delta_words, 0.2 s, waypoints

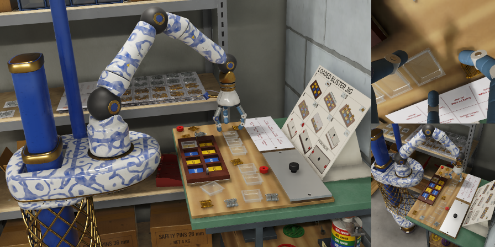R 125 710 1647, -1 100 -1, 80 1 59, 77, tips 0 -47 146, 41 24 147, -40 24 147. Base. Camera 766, -3 39 92, 100 6 0

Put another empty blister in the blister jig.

R down 1 near 1 tipaway 0 close 1i500500500m500500500
